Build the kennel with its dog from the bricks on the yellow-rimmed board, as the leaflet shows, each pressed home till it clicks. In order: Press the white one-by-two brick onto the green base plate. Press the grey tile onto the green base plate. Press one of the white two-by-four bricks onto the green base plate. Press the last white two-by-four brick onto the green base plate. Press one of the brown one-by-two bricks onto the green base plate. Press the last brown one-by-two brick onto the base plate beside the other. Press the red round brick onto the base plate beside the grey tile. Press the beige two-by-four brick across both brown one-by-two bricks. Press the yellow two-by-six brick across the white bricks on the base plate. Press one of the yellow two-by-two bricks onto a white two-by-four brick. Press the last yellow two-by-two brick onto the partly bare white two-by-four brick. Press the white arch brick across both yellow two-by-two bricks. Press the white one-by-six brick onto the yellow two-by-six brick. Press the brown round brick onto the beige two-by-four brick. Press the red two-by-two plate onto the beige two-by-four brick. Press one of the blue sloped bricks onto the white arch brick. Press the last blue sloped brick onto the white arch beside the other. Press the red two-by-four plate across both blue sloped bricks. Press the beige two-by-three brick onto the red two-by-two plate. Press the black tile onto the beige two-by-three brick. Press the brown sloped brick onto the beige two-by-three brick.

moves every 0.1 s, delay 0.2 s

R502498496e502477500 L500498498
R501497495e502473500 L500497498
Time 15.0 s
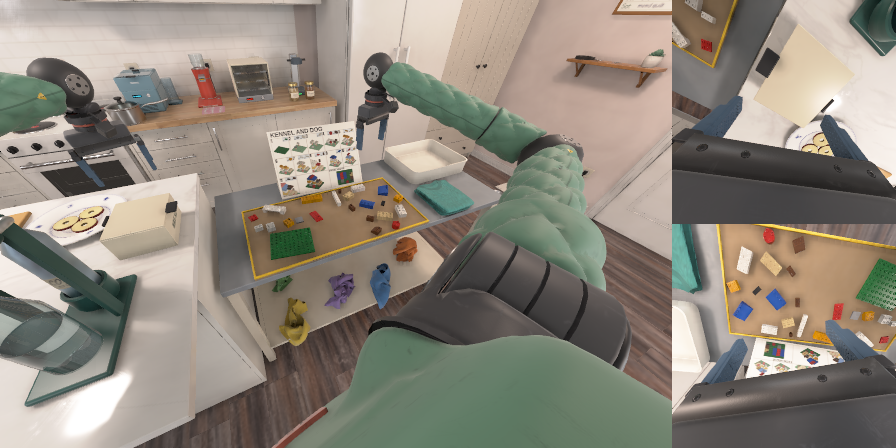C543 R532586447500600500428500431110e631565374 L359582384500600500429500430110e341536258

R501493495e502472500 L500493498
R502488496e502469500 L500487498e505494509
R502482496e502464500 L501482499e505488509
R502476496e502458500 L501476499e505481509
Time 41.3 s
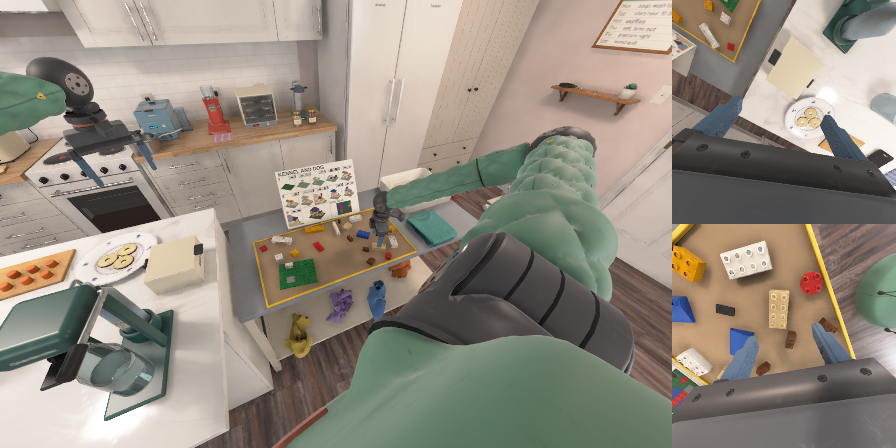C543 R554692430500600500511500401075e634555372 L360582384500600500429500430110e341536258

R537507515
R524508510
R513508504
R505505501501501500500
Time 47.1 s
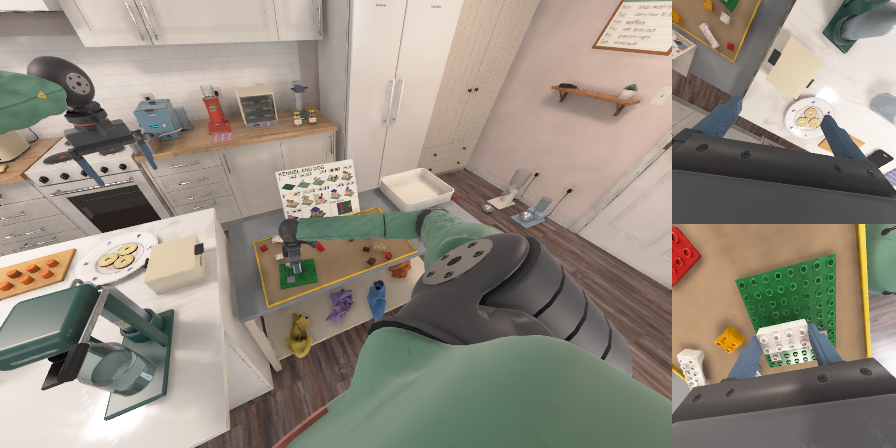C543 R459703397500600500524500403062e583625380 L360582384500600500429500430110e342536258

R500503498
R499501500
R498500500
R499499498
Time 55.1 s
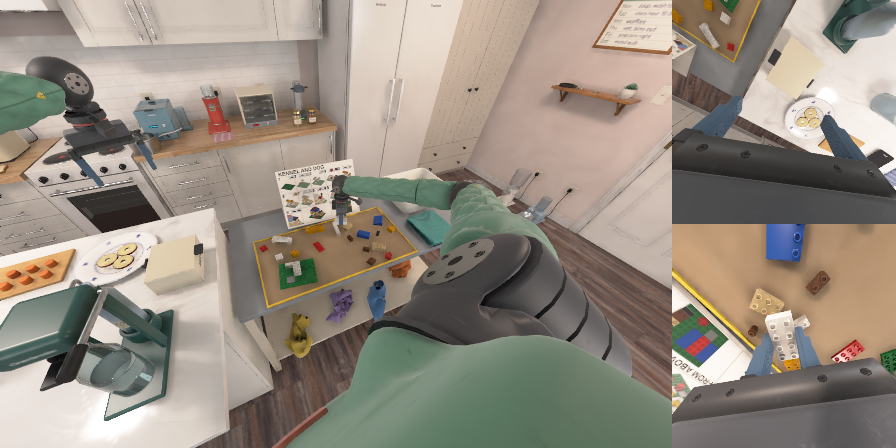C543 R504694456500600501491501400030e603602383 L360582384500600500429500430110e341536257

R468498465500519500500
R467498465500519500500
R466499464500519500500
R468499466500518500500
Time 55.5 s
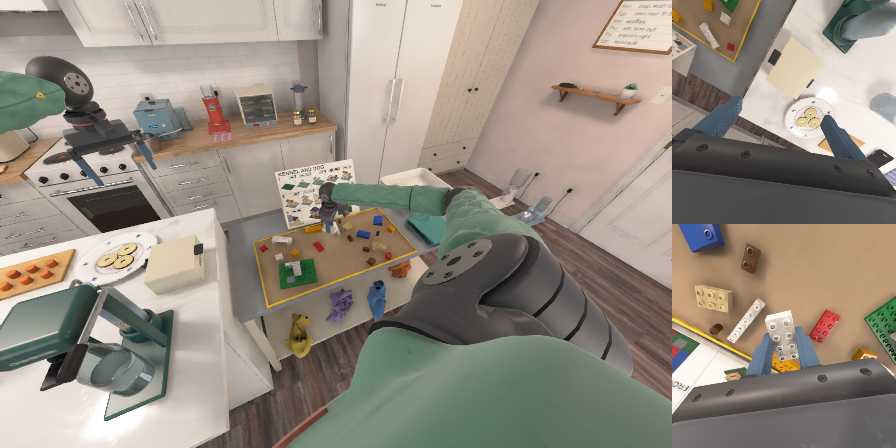C543 R490693441500600500463500407030e599608383 L360582384500600500429500430110e341536257

R467498465500519500500e476521500
R467497465499519500500e475521500
R467498464500519500500e473523499
R467499464500519500500
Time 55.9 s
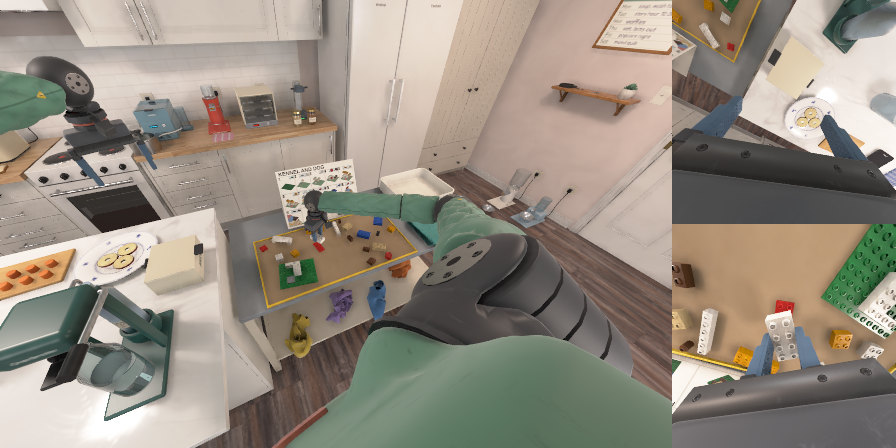C543 R478694429500600500442500419030e594613382 L360582384500600500429500430110e341536258

R467499465500519500500
R468499466500519500500
R468500466500518500500
R467502465500519500500
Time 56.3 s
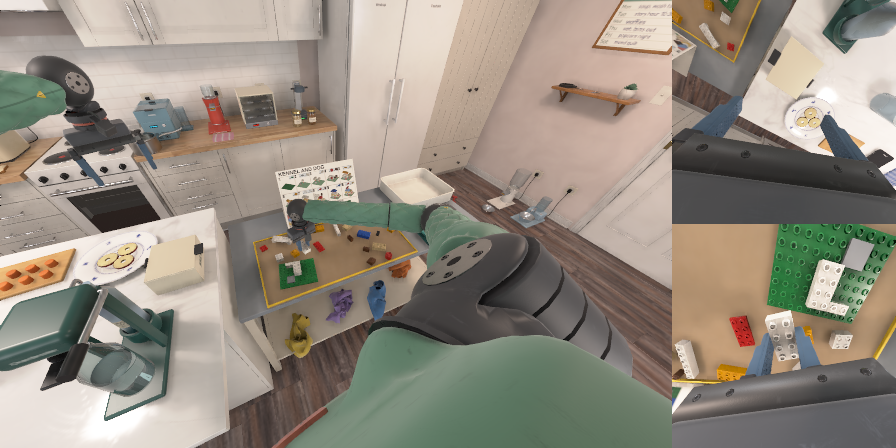C543 R462694412500600500419500441030e583624380 L360582384500600500429500430110e342536258

R469504467500518500500
R471506469500517501500
R478508476500513501500
R486509484500509500500
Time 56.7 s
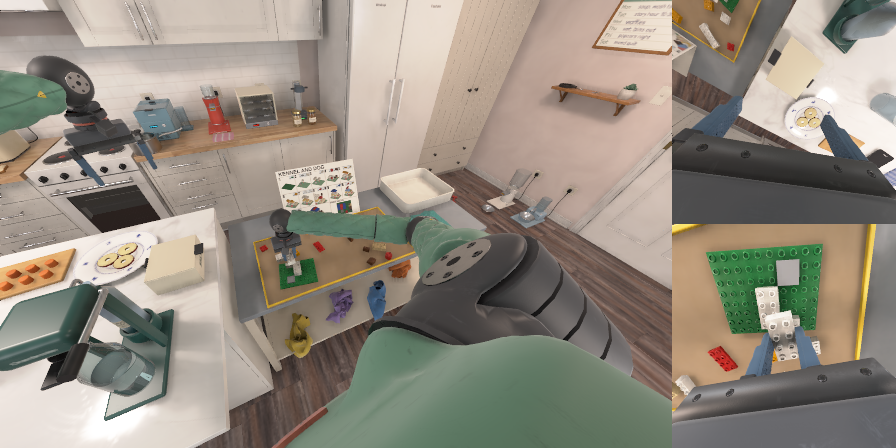C543 R449695399500600500406500465030e572635376 L361582384500600500429500430110e342536258

R494507492
R498504496
R500501498
hold
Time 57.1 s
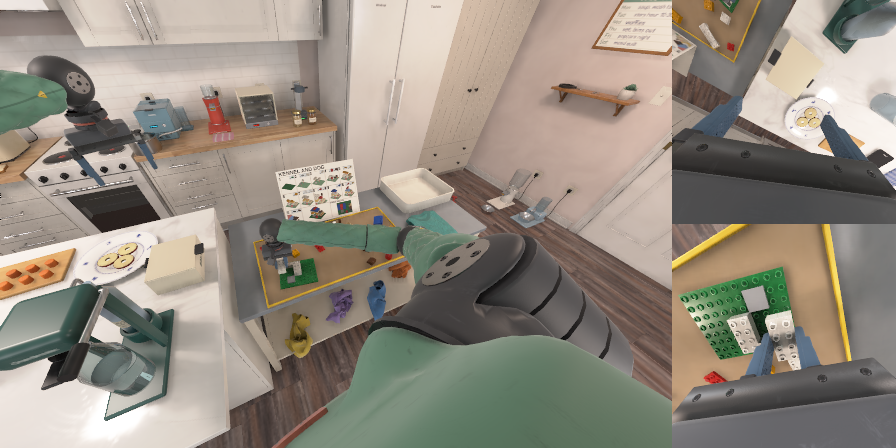C543 R443699393500600500403500476030e569639374 L361582384500600500429500430110e342536258

hold
R499505498
R499511498
R500512498
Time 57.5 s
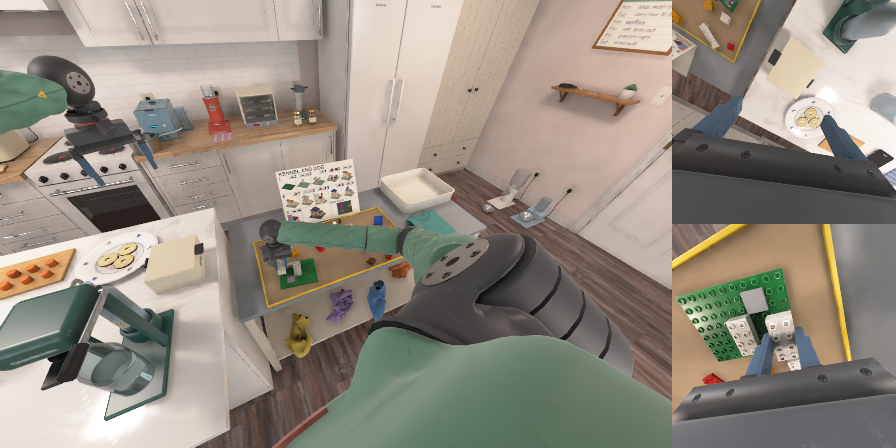C543 R443700393500600500403500476030e569639374 L361582384500600500429500430110e342536258

R501508499501500500500e493501500
R501505499
R501503499
R501501498
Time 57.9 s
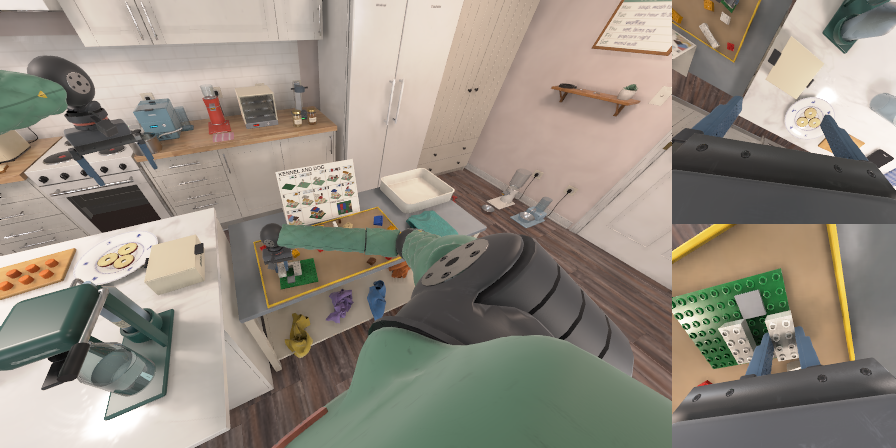C543 R443705393500600500403501476030e568640373 L361582384500600500429500430110e342536258

R502499498
R501499500
R500499502
R499499500
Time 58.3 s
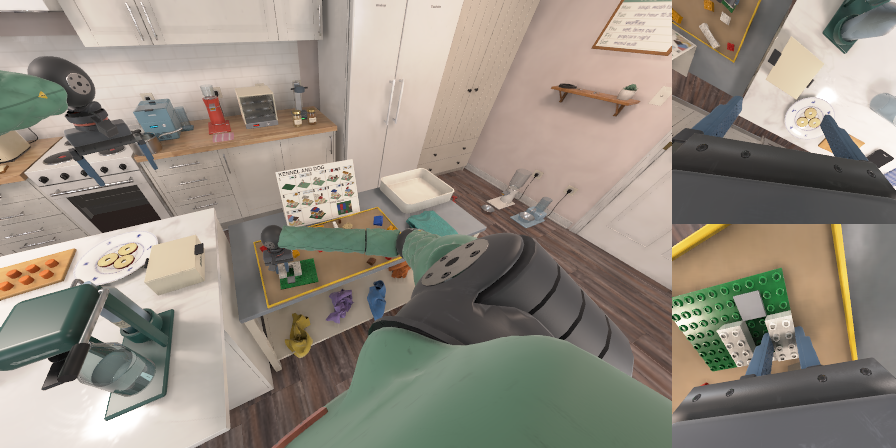C543 R444706393500600500403500476030e569640373 L361582384500600500429500430110e342536258

R499500497
R500505496
R500510496
R501514496
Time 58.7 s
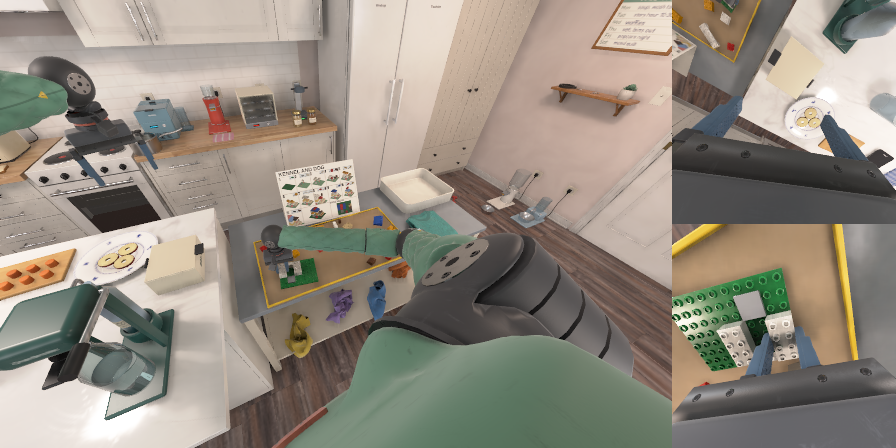C543 R443706393501600501403501476030e568640373 L361582384500600500429500430110e342536258

R501515496
R501510496
R500506497
R500502497
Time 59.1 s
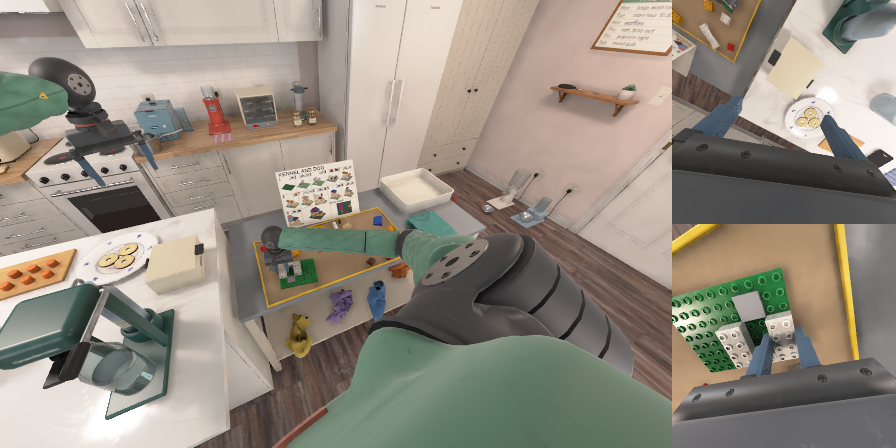C543 R443707394500600501403500476030e567641374 L360582385500600500429500430110e342536259

R499500498
R499499498
hold
hold
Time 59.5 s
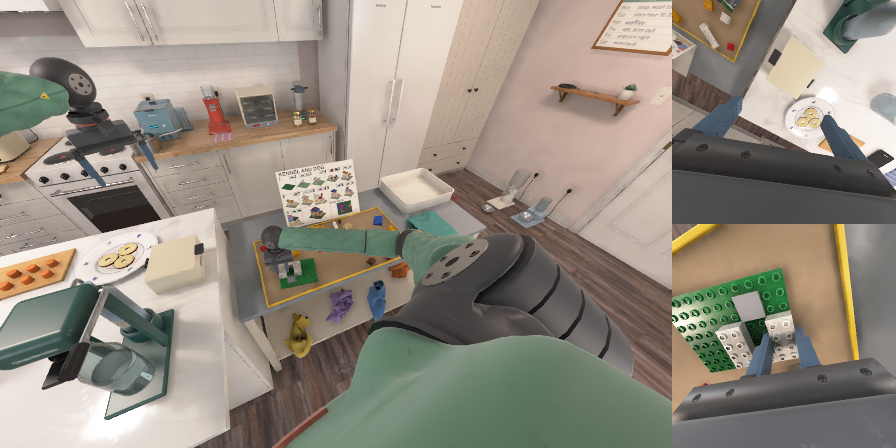C543 R443707393500600501403500476030e568641373 L360582385500600500429500430110e342536259

hold
R500499498499500500510
R500499498499500500507
hold
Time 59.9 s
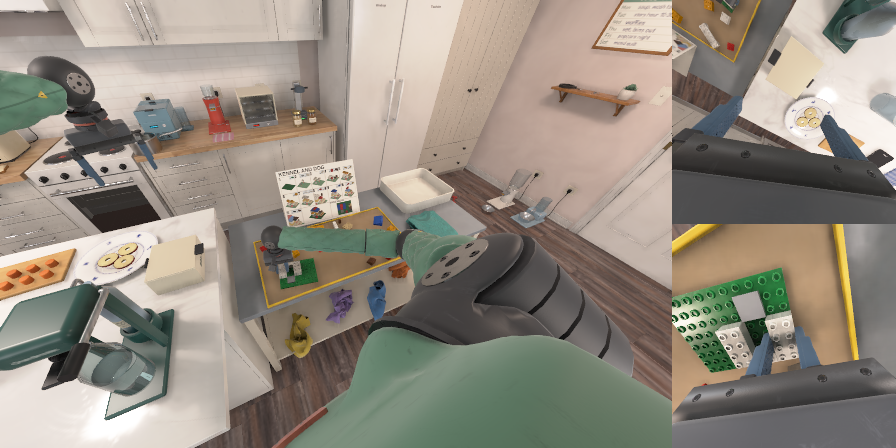C543 R443707393500600500403500476030e568641373 L361582384500600500429500430110e342536258

hold
R500496498
R501485499
R504474500501499500500
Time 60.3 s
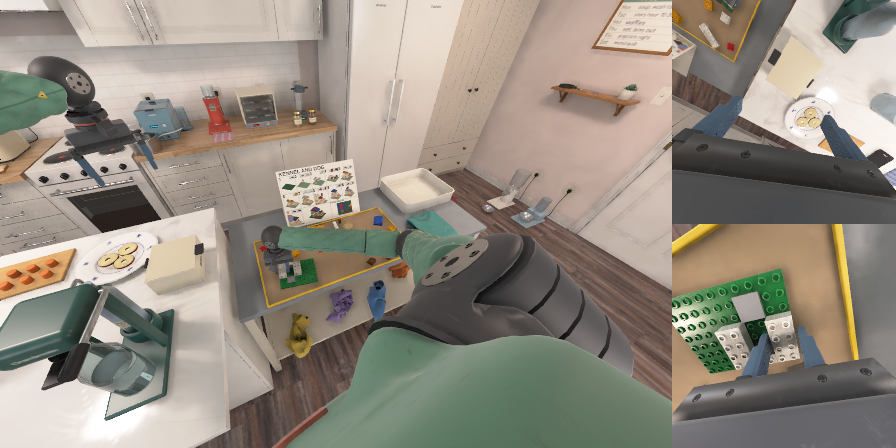C543 R443707393500600500403500476037e568641373 L361582384500600500429500430110e342536258

R517469505501495500500
R532470510500492500497
R544478514499489500500
R549487516500486500500
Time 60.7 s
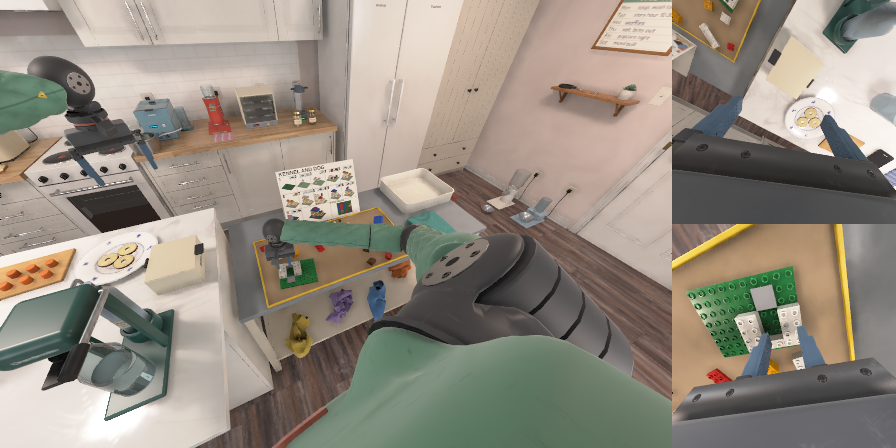C543 R448697395500600501404500472037e572637375 L361582384500600500429500430110e342536258

R551493516500484499500e538469507
R550495516500484499496
R550496517500485500500
R550498516500485500497
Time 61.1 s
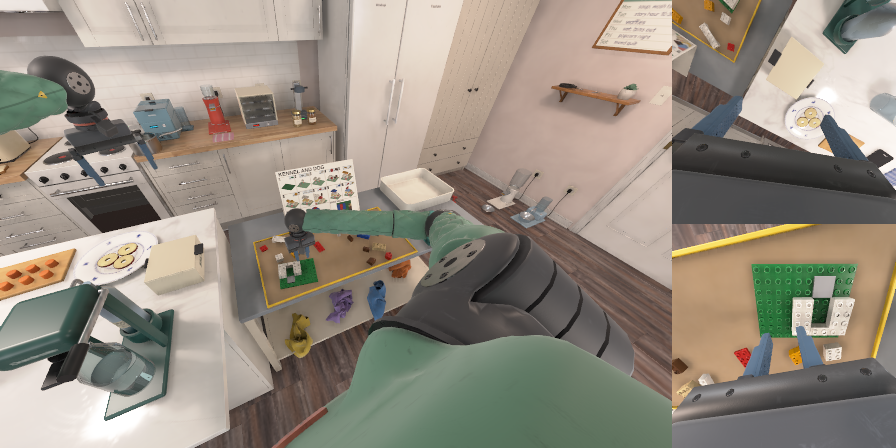C543 R471692403500600501413501450030e594620378 L360582384500600500429500430110e341536258

R550499516500485500500
R552499517500484500500
R551498517500484500500
R551498517500485500500
